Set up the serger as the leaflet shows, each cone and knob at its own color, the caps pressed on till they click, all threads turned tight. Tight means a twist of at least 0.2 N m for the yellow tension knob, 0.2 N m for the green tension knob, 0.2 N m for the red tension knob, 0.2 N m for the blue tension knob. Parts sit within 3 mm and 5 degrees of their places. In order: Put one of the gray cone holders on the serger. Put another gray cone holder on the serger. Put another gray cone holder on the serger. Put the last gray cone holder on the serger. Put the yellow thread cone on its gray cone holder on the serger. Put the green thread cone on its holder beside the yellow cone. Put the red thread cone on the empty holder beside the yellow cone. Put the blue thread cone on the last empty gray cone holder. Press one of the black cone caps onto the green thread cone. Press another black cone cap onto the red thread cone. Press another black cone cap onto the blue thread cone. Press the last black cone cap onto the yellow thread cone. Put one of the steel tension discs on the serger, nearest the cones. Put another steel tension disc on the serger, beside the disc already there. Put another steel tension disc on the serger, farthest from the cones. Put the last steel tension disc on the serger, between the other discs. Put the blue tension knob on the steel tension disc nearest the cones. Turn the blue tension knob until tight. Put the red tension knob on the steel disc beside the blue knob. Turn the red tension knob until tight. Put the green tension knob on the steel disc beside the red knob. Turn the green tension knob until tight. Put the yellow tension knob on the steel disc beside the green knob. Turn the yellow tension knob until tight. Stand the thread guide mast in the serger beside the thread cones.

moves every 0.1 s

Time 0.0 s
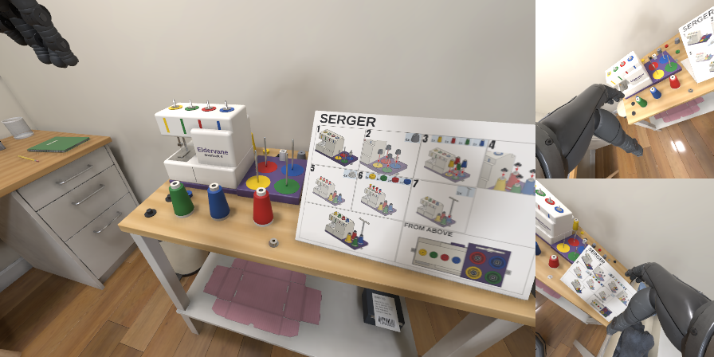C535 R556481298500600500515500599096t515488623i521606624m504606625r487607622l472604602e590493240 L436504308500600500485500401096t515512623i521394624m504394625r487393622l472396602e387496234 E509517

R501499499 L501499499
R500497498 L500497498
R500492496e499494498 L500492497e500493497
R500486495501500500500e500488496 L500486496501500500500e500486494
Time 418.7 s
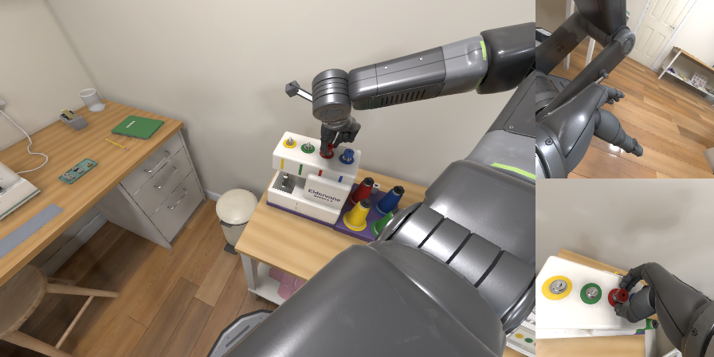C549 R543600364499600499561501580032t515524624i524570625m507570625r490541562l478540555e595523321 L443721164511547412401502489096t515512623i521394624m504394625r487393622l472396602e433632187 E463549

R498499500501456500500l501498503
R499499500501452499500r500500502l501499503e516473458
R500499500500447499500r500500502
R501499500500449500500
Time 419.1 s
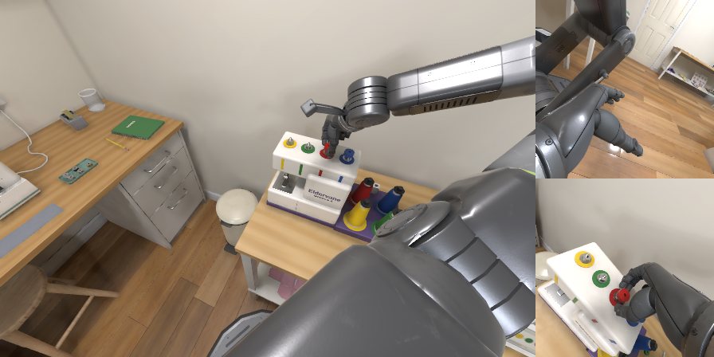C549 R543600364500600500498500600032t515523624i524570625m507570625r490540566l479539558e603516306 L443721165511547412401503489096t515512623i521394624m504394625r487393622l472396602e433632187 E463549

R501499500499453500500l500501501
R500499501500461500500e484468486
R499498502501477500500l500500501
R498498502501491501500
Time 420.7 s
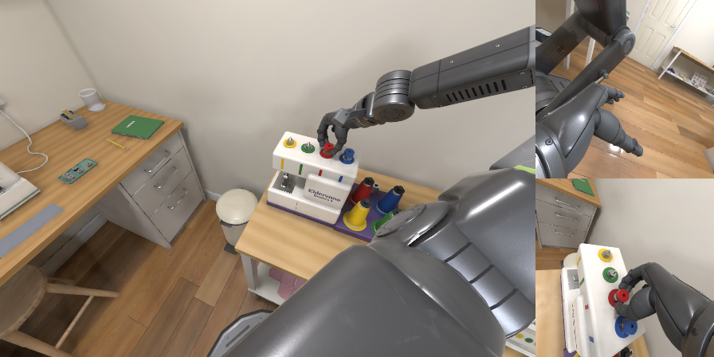C549 R543600365500600500457500590024t515527624i524566625m507566625r490540566l478539560e599505299 L443721165511547412401503489096t515512623i521394624m504394625r487393622l472396602e433632187 E463549

R498499500500503500500t500505500i500495500m500495500
R498499500500503500500t500501500i499500500m500499500
R499499500500506500500t502516495i499493498m499493497r500500498l501500499
R498500500499520499500t504532487i498485495m499485493r500500497l501500497
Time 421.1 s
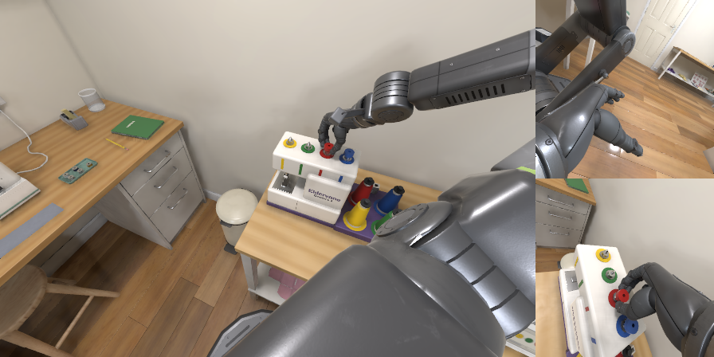C549 R543600364500600500464500593020t515530624i524564625m506565625r490540565l479539559e600507299 L443721165511547412401503489096t515512623i521394624m504394625r487393622l472396602e433632187 E463549

R498500500499536499500t506541479i497479492m499479490
R498499501500549500500m499480490r500500497l501500497
R497499501501554500500t507540480i497478492m498478490r500500497l501501497e497533538
R497499501501551499500t506539481i497479492m498479490
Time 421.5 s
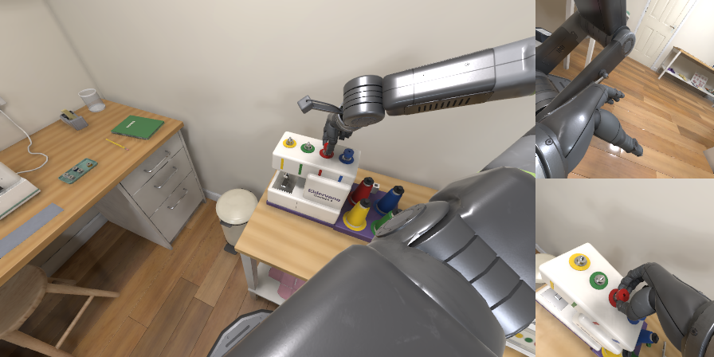C549 R543600365500600500526500597016t514531624i525563625m503562625r490540561l479539555e602518308 L443721165511547412401503489096t515512623i521394624m504394625r487393622l472396602e432632187 E463549

R498499501500545499500t506536483i497481493m500482492r500500497l500500498e489536540
R498499501500539500500t506532486i496484494m502486494l500500498e485527534
R499499501500539500500t505525491i497488496m502489496r500501497l500500498e471497529
R499499501500543500500t505521493i497490497m502491496l500501498e460475526
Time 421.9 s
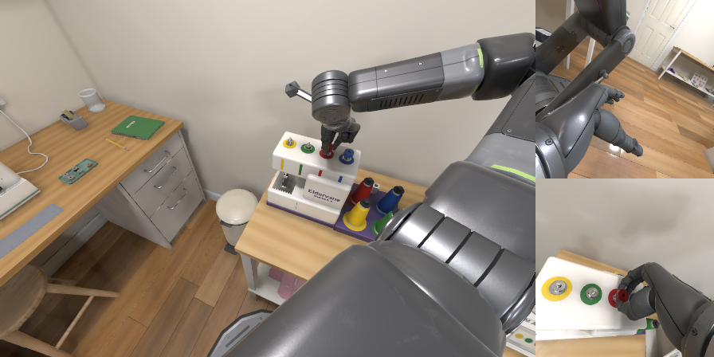C549 R543600364500600500573500569018t514530624i524563625m506562625r490541558l479540553e596527321 L443721165511547412401503489096t515512623i521394624m504394625r487393622l472396602e432632188 E463549

R498499501499547499500t503518494i498491497m501493497r500501498
R497499502499552500500t503516495i498492497m500494497r500501498l500501499
R498499502500549500500l500501499
R498499501500531500500t503520493i498489496m500491496r500501499
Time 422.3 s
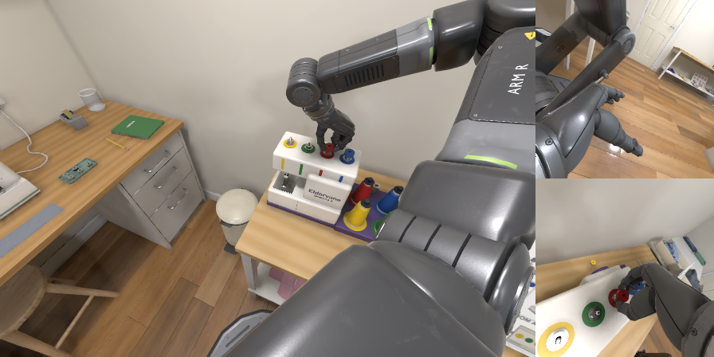C549 R543600364500600500599500511019t514530624i524564625m506563625r490542556l478541551e581518330 L444721164511547412401503489096t515512623i521394624m504394625r487393622l472396602e433632187 E463549

R498499501t505529489i498485495m500487494r499502499l500501500
Rt505534485i497482493m500484492
Rt506535484i497481493m500483492
Rt505532487i497483494m499485494
R498499501500499500500t502515496i498492498m499493498
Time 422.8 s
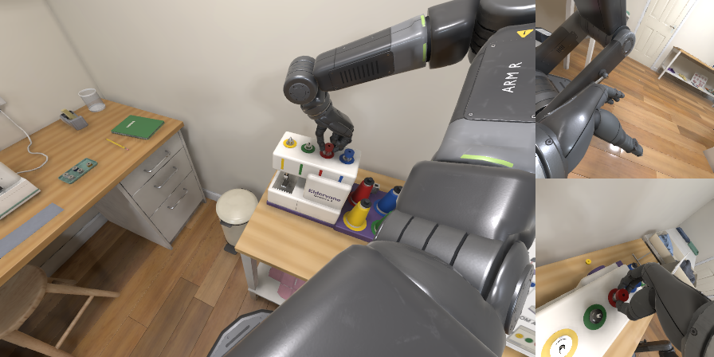C549 R543600364500600500600500507018t514531624i525563625m506563625r489543556l478542551e579518331 L444721165511547412401503489096t515512623i521394624m504394625r487393622l472396602e433632187 E463549

R498499502500498500500t500499500i499500500m499500500
R498499501500497500500i500501500m501501500
R498499501500497500500t500498500i500502500m501502500
R498499501500483500500t500498500i500502500m501502500
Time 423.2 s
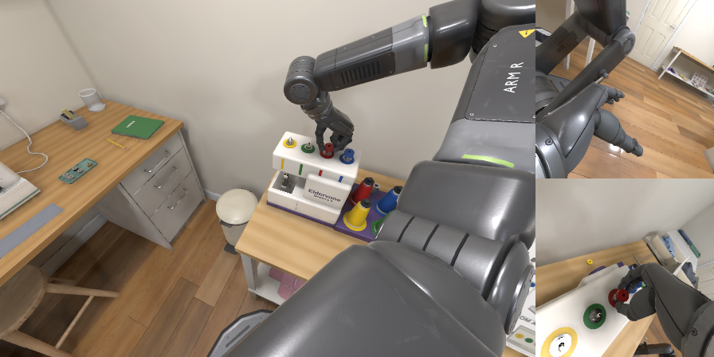C549 R543600364500600500600500510022t514528624i525566626m506565626r489543556l478542551e579518331 L444721164511547412401503489096t515512623i521394624m504394625r487393622l472396602e433632187 E463549

R498500500500463500500t500497499i500503499m500503499
R499500499500451500500t501496500i500504500m500504499r501498503l501498503
R500499499500450500500i499503500m500504499r500499503l500499503
R499499499500453500500m500503500r500498506l501498505e539516472
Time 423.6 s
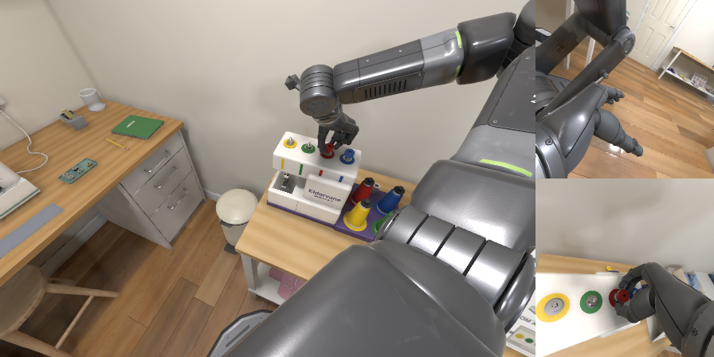C549 R543599364500600500579500561030t515524624i524570625m506570625r490542558l478540553e592523324 L444721164511547412401503489096t515512623i521394624m504394625r487393622l472396602e433632187 E463549

R499500499500455499500m500501500r500499503l500499503e530502469
R498499500500457499500m500500501r500500502
R499499500500455500500r500500502l500500502e517474460
R499499500500449500500
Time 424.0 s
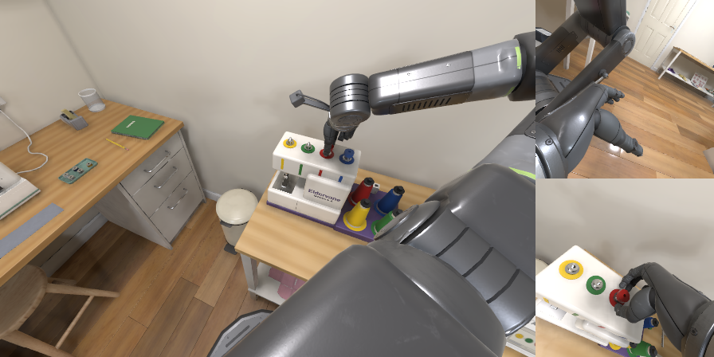C549 R542600364500600500530500595032t515524624i524570625m506571625r490541562l478539556e602520311 L443721164511547412401503489096t515512623i521394624m504394625r487393622l472396602e433632187 E463549

R501499499500449500500r500500502
R501499500500452500500r500500502l501500502
R501499501500458500500r500500502e486468482
R500498502501473500500
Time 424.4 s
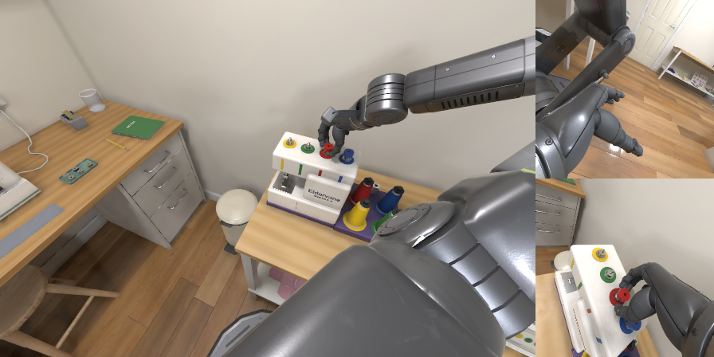C549 R543600364500600499465501594032t515524624i524570625m506571626r490541565l479539559e601509299 L443721165511547412401503489096t515512623i521394624m504394625r487393622l472396602e432632188 E463549

R499498502501489500500r500499501
Rr500499501
hold
hold
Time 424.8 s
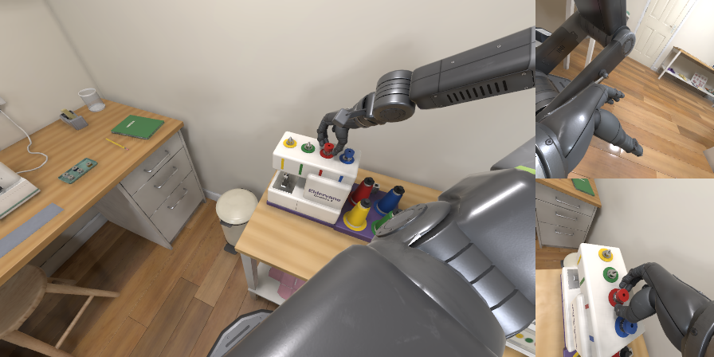C549 R543599364500600500456500590032t515524624i524570625m506571626r490540566l479539559e599505298 L443721165511547412401503489096t515512623i521394624m504394625r487393622l472396602e433632187 E463549

R498499501500501500500t500505500i500495500m500495500
R497499501500502500500
R497500501500503500500i500495500m500494500
R498500501500503500500t500504500i500495500m500494500
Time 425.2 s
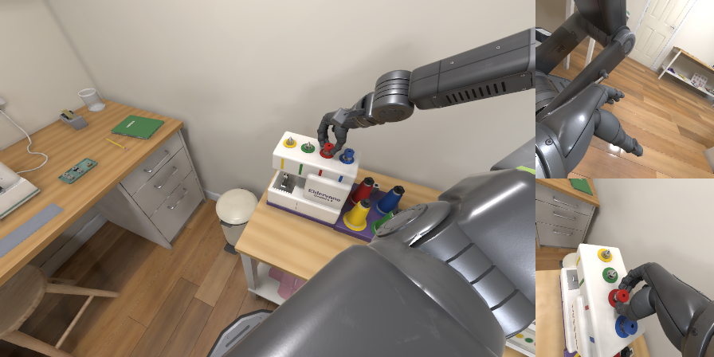C549 R543599365500600500458500591023t515527624i524566625m506566626r490540566l479539559e600506299 L443721165511547412401503489096t515512623i521394624m504394625r487393622l472396602e433632187 E463549

R499499500500503500500t501507498i500497499m500496498
R499499500499506500500t503524492i498490497m500490495r500500498l500500498
R498500499499520500500t505538482i497482493m499483491r500500497
R498500500500537500500t505540480i497480492m499481491r500500497l501500497
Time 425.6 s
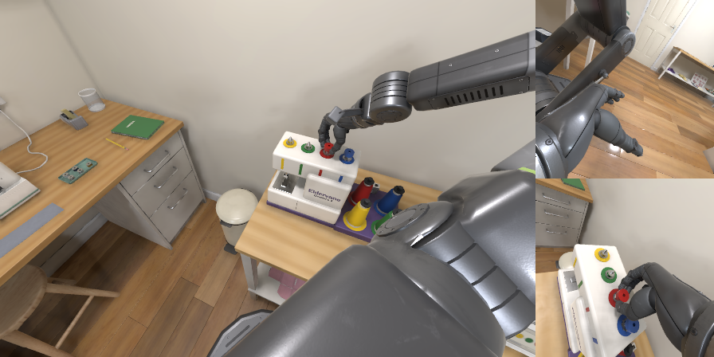C549 R543600364500600499469501595019t515531624i524564625m506564625r490540564l479539558e602509299 L443721165511547412401503489096t515512623i521394624m504394625r487393622l472396602e433632187 E463549

R498499501501549500500t505540480i497478491m499479490r500500497e504530527
R498499502500555500500r500500497l501501498
R498499502500551499500t506538481i496480492m499480490r500500497l500500498
R498499501500543499500t506536483i496483494m500482492r500500497l500500498e489537539
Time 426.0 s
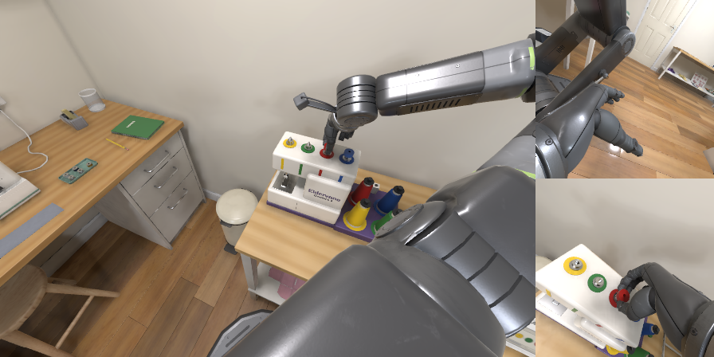C549 R543600365499600500535500593017t513531624i525562625m505564625r490540561l479540555e602523313 L443721165511547412401503489096t515512623i521394624m504394625r487393622l472396602e433632187 E463549

R499499501500538499500t507533486i497485495m501484493l500500498
R500499500500538500500t506529488i497486495m501486494r500501497l500501498e473498528
R500499501500543500500t506527490i497488496m499487495l500501498e460472526
R498499501499548499500t504524491i497489496m499489495l500501498
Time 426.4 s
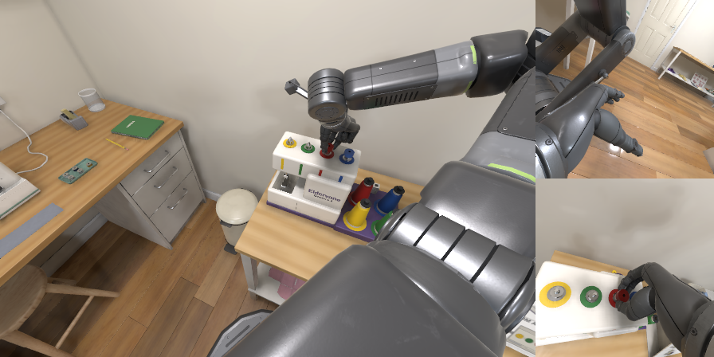C549 R543600365499600501578500562018t515530624i524563625m506563625r490541558l478541552e592524324 L443721164511547412401503489096t515512623i521394624m504394625r487393622l472396602e433632187 E463549

R498500501499553500500t503523492i498490496m500490496r500501499
R498500500499551500500t503521493i499490497m500491496l500501499
R498499500500533500500t503523492i498488496m500489495r499502499
R498499500500514500500t504528489i498486495m500487494
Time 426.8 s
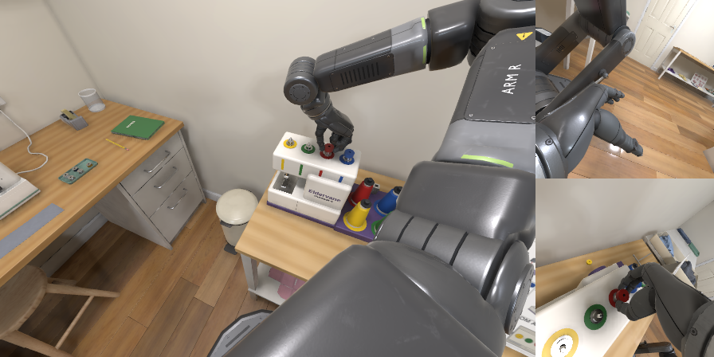C549 R543600364500600500600500504019t515530624i524564625m505564625r490542556l478542551e579519331 L444721164511547412401503489096t515512623i521394624m504394625r487393622l472396602e433632187 E463549

R499499500t504530488i497484494m500485493
Rt505532486i497483494m500484493
hold
Rt502516495i499492498m500492497
R498499500500498500500t500499500i501500500m499500500
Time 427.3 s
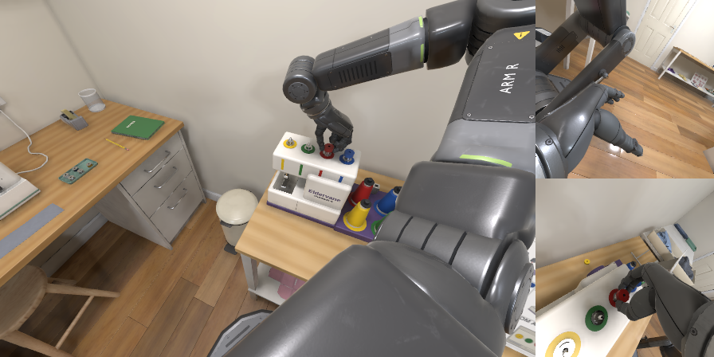C549 R543600365500600500600500502018t515530624i524564625m506564625r490543556l478542551e579519331 L444721164511547412401503489096t515512623i521394624m504394625r487393622l472396602e433632188 E463549

R498499500500497500500t500499500i500501500m500501500
R498499500500497500500t500499500i500502500m500501500
R498499500500484500500t500498500i499502500m500502500
R499499500500464500500t500497500i500503500m500503500
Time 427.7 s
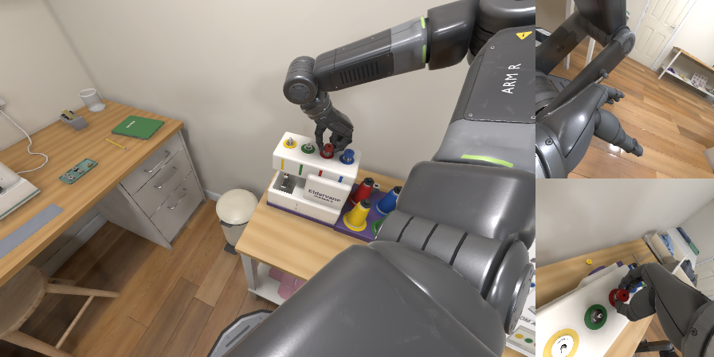C549 R543600364500600500599500511024t515528624i524567625m505566626r490543556l478542551e580519331 L444721164511547412401503489096t515512623i521394624m504394625r487393622l472396602e433632187 E463549

R499499500500451500500t500495500i500504500m500505500r500498503l500500502
R500499499500451500500i500503500m501504500r500498506l501498505
R499500499500454500500m501502500r500498506l500499503e539518474
R499500500500456499500m501500500r500500502l501498505e533509471
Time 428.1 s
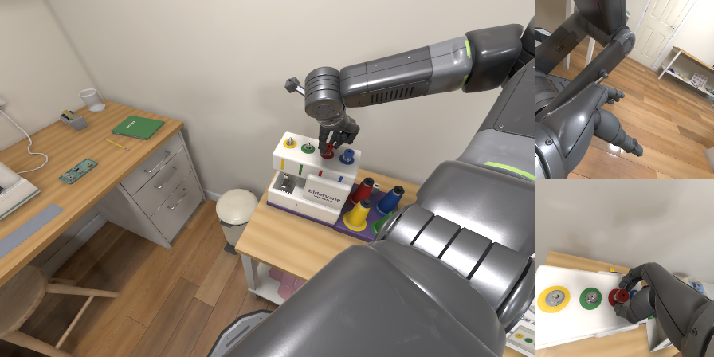C549 R543600364499600500573501569032t515523624i524570625m506571626r490540561l478540555e594525323 L443721165511547412401503489096t515512623i521394624m504394625r487393622l472396602e433632188 E463549

R498499500500457499500r500500502e525491467
R498499500500456499500r500500502
R499499500500451500500r500499503l500500502
R500500499500448500500r500500502e508465456
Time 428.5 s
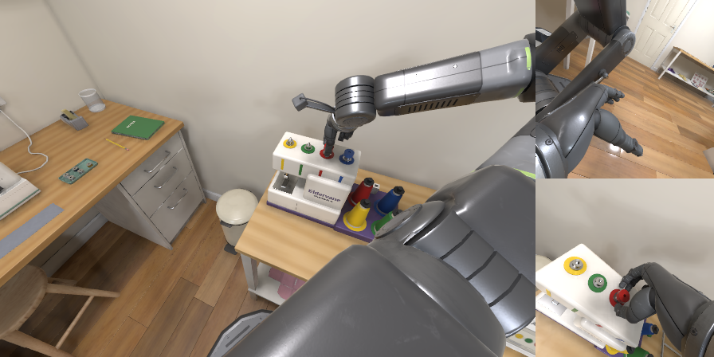C549 R543600364500600499520501598032t515523624i524570625m507571626r490540564l479539558e603519309 L443721165511547412401503489096t515512623i521394624m504394625r487393622l472396602e433632188 E463549

R501499499500451500500r500500502
R501499499500456500500
R500498502500464501500
R499498503501480501500
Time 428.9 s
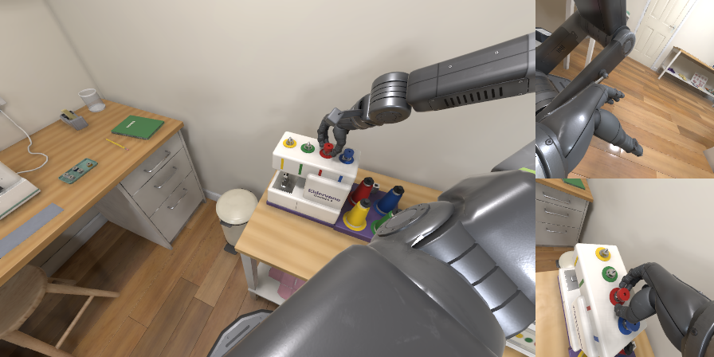C549 R543600364500600499460501592032t515523624i524570625m507571626r490540566l478539559e600507299 L443721165511547412401502489096t515512623i521394624m504394625r487393622l472396602e433632187 E463549

R498498503501493500500
R498499500500499500500
hold
hold
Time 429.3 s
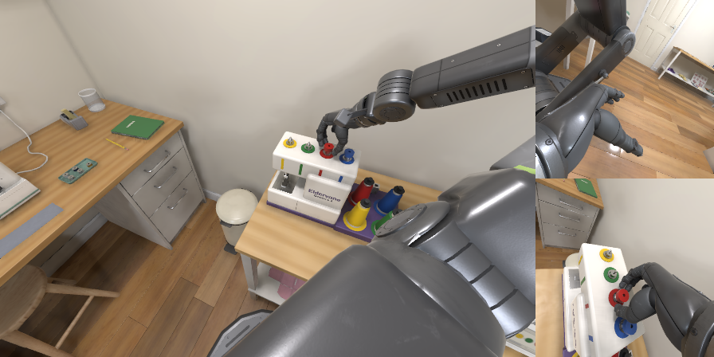C549 R543600364500600500454500589032t515523624i524570625m507571626r490540566l478539559e599505299 L443721165511547412401503489096t515512623i521394624m504394625r487393622l472396602e433632187 E463549

R498500501500501500500t500501501i500498500m500498500
R498500502500502500500t500506501i500494500m500494500
R498500501500503500500t500505500
R499499501500503500500t500506500i500494500m500494500
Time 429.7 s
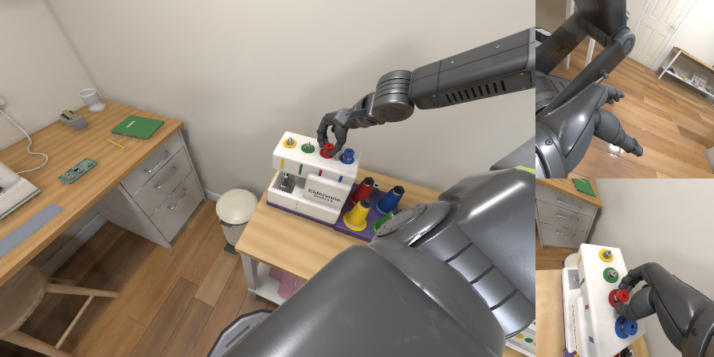C549 R543600365500600500456500590024t515527625i524566626m507566626r490540566l478539559e600506299 L443721165511547412401503489096t515512623i521394624m504394625r487393622l472396602e433632187 E463549

R499499500500503500500t500505498i499498499m500498499
R499499500500505499500t502521493i498491497m499491496r500501498l501500499
R498500499499520499500t504535485i497483494m499484492r500500497l501500497
R498499500500535500500t505541480i497479492m499480490
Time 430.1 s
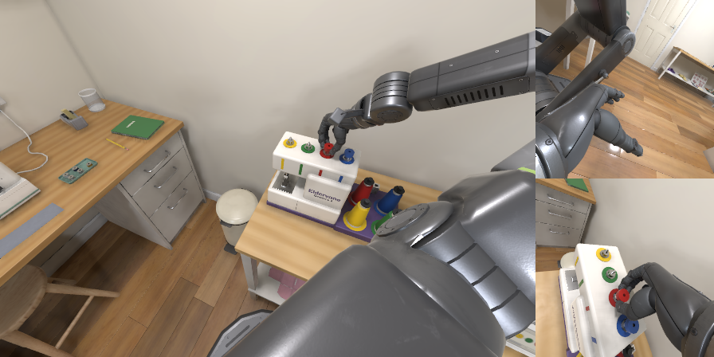C549 R543600364500600499467501594019t515531624i524564625m506564625r490540564l479539558e602509299 L444721165511547412401503489096t515512623i521394624m504394625r487393622l472396602e433632187 E463549

R498499501501547500500i497479491r500500497l501500497e505529524
R498499501501553500500t506540480i497478491m499479490r500500497
R498499501500551499500t506539480i496480492m498480490l500501498
R498499501500542500500t507537482i496483493m498481491r500501497l500500498e491536537
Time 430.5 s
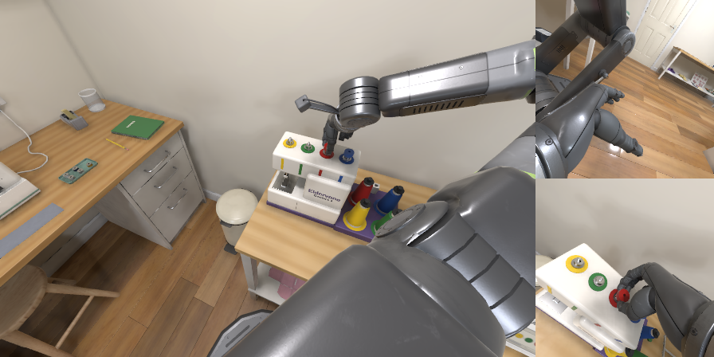C549 R543600365500600500531500595017t512531624i526562625m508565625r490540561l479540555e602523312 L443721165511547412401503489096t515512623i521394624m504394625r487393622l472396602e433632187 E463549

R499499501500535500500t509532486i496486495m498484493l500500498
R500498500500534500500t508528489i497488496m499485494r500501497l500501498e481509526
R500499500499538499500t508526490i497489496m499486494l500501498e464474525
R499499501499542499500t505524491m499488495r500501498e452457524
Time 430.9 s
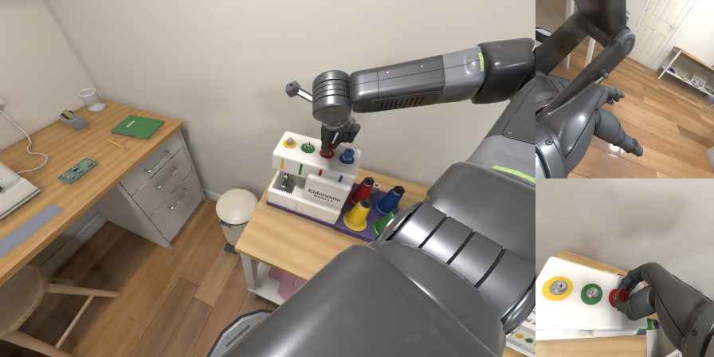C549 R543600364499600500572500569018t516530624i524563625m506563625r490541557l478541552e595526322 L443721164511547412401502489096t515512623i521394624m504394625r487393622l472396602e433632187 E463549

R497499501499546499500t502523492i498489496m500491496l500501499
R498499501500551500500t501522492r500501499l500501499
R498499501500544500500t502524491i498487496m500489495r500501499
R498499501500525500500t503527490i498486496m499487495r499501499
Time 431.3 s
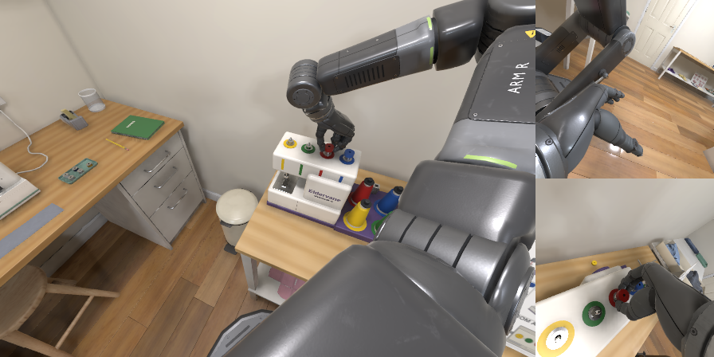C549 R543600364500600500599500513019t515530624i524564625m506564625r490542556l478542551e580518330 L444721164511547412401503489096t515512623i521394624m504394625r487393622l472396602e433632187 E463549

Rt504530488i497484495m499485494
R499499500t505530487i497484494m499484493
Rt504529488m500485493r500501500
Rt503522492i498488496m500489495
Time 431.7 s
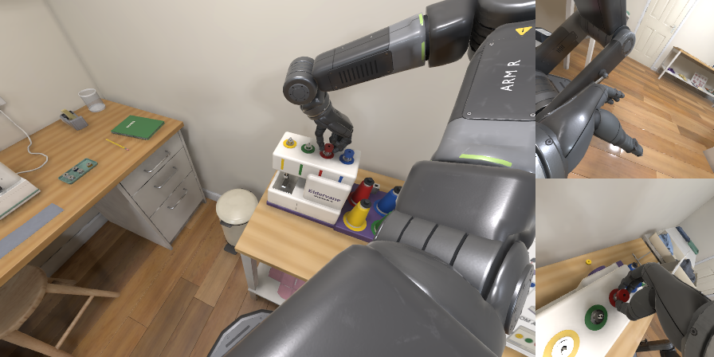C549 R543600365500600501600500506018t515530624i523563625m505563625r490543556l478542551e578517331 L444721164511547412401503489096t515512623i521394624m504394625r487393622l472396602e433632187 E463549

R498499500499499500500t501508498i500496499m500497499r500500499
R498499500499498500500t499500500i500501500m500501500r500499500
R498499500500497500500t500499500i500501500m500501500
R498499500500494500500t500498500i500502500m500502500
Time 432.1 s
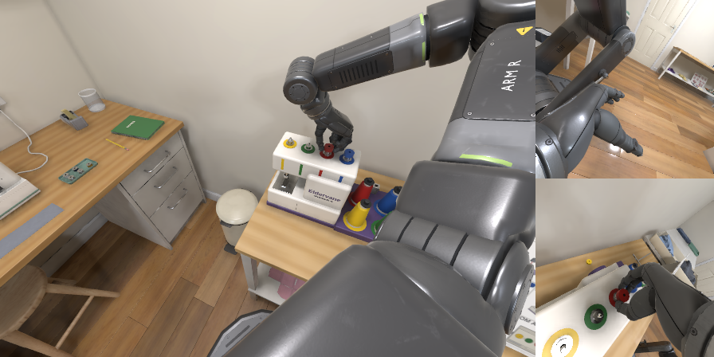C549 R543600365500600500600500508022t515529624i524566626m505566626r490542556l478542551e578517331 L444721164511547412401503489096t515512623i521394624m504394625r487393622l472396602e433632187 E463549

R499499500500477500500t500498500i500502500m500502500
R499499500500459500500t500495500i500505500m500505500r500500501l500499501
R499499499500449500500i500504500m501505500r500499502
R499499499500449500500i500502500m501502500r500499506l501498505e543520474
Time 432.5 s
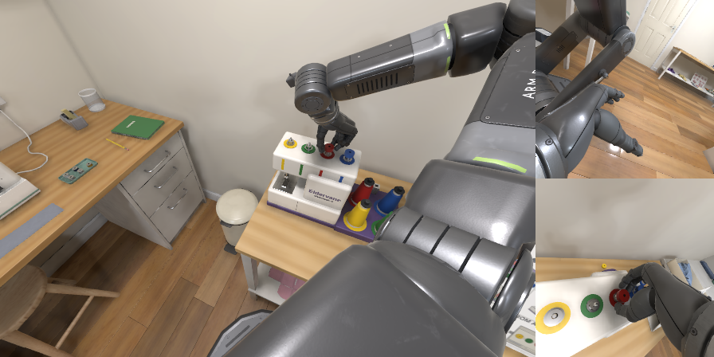C549 R543600364500600500586500551031t515524624i524570626m505570626r490542557l478541552e588520326 L444721164511547412401503489096t515512623i521394624m504394625r487393622l472396602e433632187 E463549

R499499499500452500500r500499504l501499504e535505469
R499500500501454500500l501498504e525489465
R499498500501453499500r500500502l501499503
R499499499500450499500
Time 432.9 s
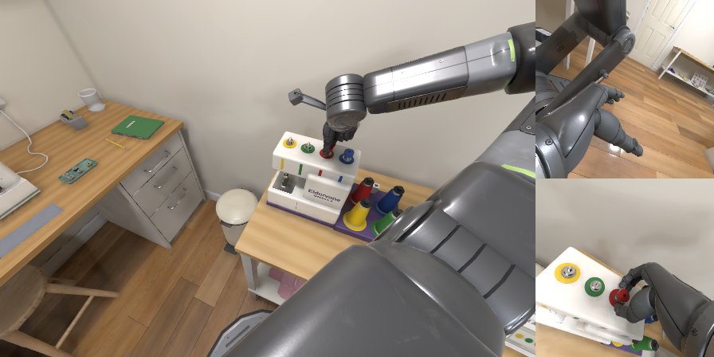C549 R543600364500600500537500593032t515523624i524570626m506570625r490541561l479539557e599518313 L443721164511547412401503489096t515512623i521394624m504394625r487393622l472396602e433632187 E463549

R500499499500448500500r500500502
R501500500499448500500r500500502l500500502
R501500500500452500500r500500502
R500499502500468500500r500500502
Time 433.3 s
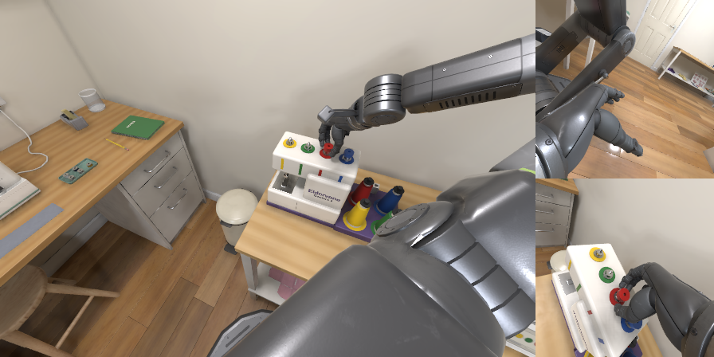C549 R543600364501600499470501595032t515523624i524570626m506570625r490541564l479538559e601509300 L443721165511547412401502489096t515512623i521394624m504394625r487393622l472396602e432632188 E463549

R499498502501485501500
hold
Rr500500501
hold
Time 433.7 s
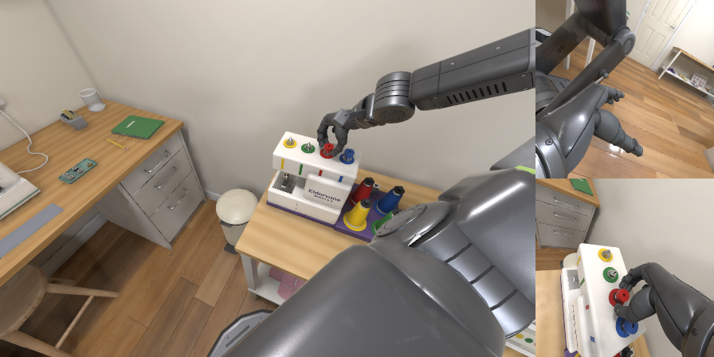C549 R543600364500600500457500590032t515523624i524570626m506570625r490541566l479539559e599505299 L443721165511547412401503489096t515512623i521394624m504394625r487393622l472396602e433632187 E463549

hold
R498499501500501499500t500501500i500497500m500498500
R497499502500502499500t500505500i500494500m500495500
R497500501500503500500i500494500m500495500
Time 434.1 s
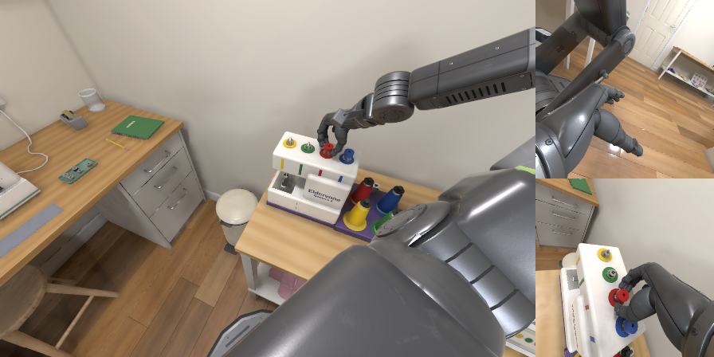C549 R543600365500600500459500591028t515525624i524568626m506568626r490541566l479539559e600506299 L443721165511547412401503489096t515512623i521394624m504394625r487393622l472396602e433632187 E463549

R498500501500503500500t500504500i500494500m500495500
R499499500500503500500t500501500m500495500
R499499500499506500500t501514496i499492497m500493497r500500499l500501499
R498500499499521500500t503528490i497486495m500488494r500500497l501501498
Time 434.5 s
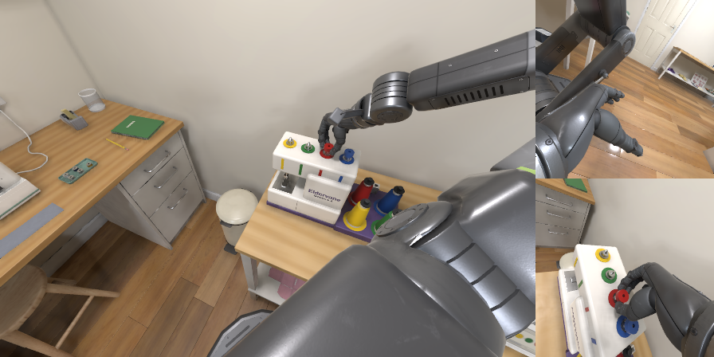C549 R543600365500600500463500593021t515528624i524563626m506564626r490541566l479539559e601507299 L443721165511547412401503489096t515512623i521394624m504394625r487393622l472396602e433632187 E463549

R498500500500538500500t504537483i496481492m499483491l501500497
R498499501501550500500t505538481i496479491m499481490r500500497l501500497e503531529
R498499501500555499500t506538481m499480490r500500497
R498499501500551499500t506537482m500481491r500500497l500500498e489537544
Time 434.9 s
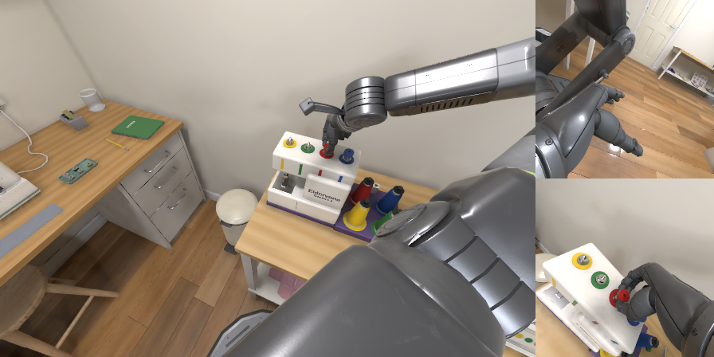C549 R543600365500600500522500598018t515531623i523563625m506564625r490541562l479539556e602519309 L443721165511547412401502489096t515512623i521394624m504394625r487393622l472396602e433632188 E463549

R499499501500544500500t505535483i498480492m500482491r500500497l500500498
R499499500500538500500t505532485i498482493m500484492l500501498e484523531
R499499500500540500500t504529487i497485494m498485493r500501497l500501498e469491528
R499499501499545499500t504526489i496487495m498486494l500501498e456470527
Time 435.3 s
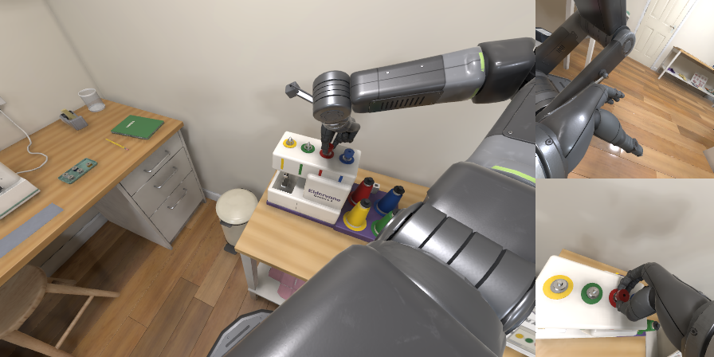C549 R543600364499600500571500570018t515530624i525562625m507564625r490541559l479540553e595527322 L443721164511547412401502489096t515512623i521394624m504394625r487393622l472396602e433632187 E463549

R498499501499550499500t503519494i497491497m499491496r500501497l500501498
R498499501500554500500t503520493i498489496m500491496
R498499500500547500500t503525491i498486495m500488495r499501499l500501499
R498499500500527500500t504529488i497484494m500485493
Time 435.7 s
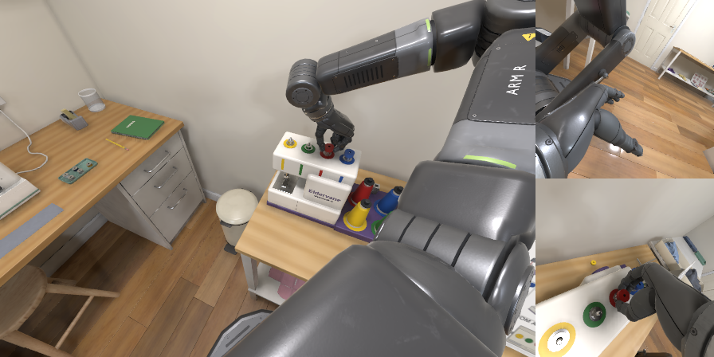C549 R543600365500600500599500510018t515530623i524563625m506564625r490542556l478541551e580519331 L444721164511547412401503489096t515512623i521394624m504394625r487393622l472396602e433632187 E463549

Rt505534485i497481493m500483492r500502499
R498498500500501500500t505535484i497481492m500482491
Ri497480492
Rt504534484i496481492
